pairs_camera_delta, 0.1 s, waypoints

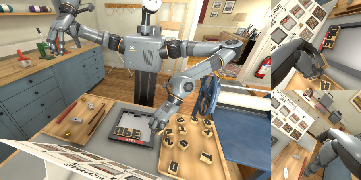R -289 -183 532, -2 84 55, -29 52 -80, 96, tips 17 -13 122, 29 106 123, 6 107 125, -18 107 121. L 109 169 570, -1 83 56, 77 -35 54, 45, tips 17 -16 123, 26 -78 124, 6 -78 124, -13 -42 57. Base. Camera 538, 2 -84 -55

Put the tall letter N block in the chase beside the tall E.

R: position x=+0 y=+0 z=+0 | L: position x=-40 y=+4 z=-7 rotation rx=-0.1 ry=-21.6 rz=-14.1 grip=-14 thumb thumb_x=+1 thumb_y=-13 thumb_z=-2 index index_x=-1 index_y=+7 index_z=-1 middle middle_x=+0 middle_y=+6 middle_z=-2 ring ring_x=+0 ring_y=+1 ring_z=+0 | base forward=+0 left=+0 turn_left=+0.0
